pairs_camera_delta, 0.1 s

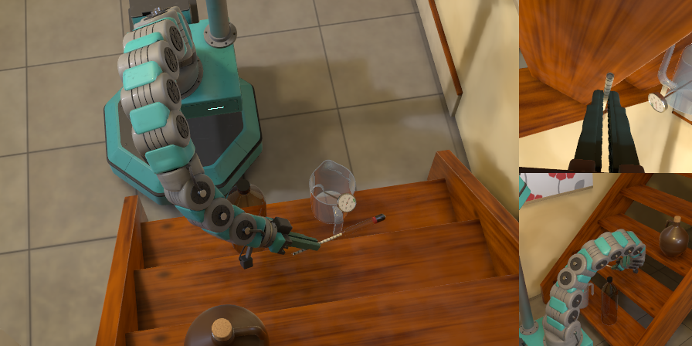R 124 165 1860, 77 21 60, -39 -59 71, 5. Camera 1812, -3 -45 -89

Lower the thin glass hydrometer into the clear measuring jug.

position x=-5 y=-6 z=-6 rotation rx=-7.7 ry=-1.6 rz=-4.5 grip=+1
